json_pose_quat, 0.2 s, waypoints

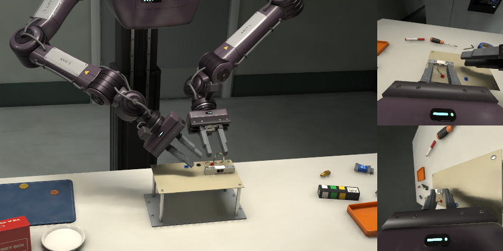R 635 -77 148, 48 67 -57, -7 -62 -78, 22. L 608 0 141, 90 -8 -44, -9 -100 0, 34. Camera 1874 -632 1006, -80 35 -49, 36 93 6
{"right": {"position": [0.635, -0.077, 0.148], "rotation": [0.415, -0.875, 0.139, -0.209], "gripper": 0.022}, "left": {"position": [0.608, 0.000, 0.141], "rotation": [0.025, 0.847, -0.038, 0.530], "gripper": 0.034}}

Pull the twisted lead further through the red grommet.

{"left": {"position": [0.607, 0.001, 0.141], "gripper": 0.000}}
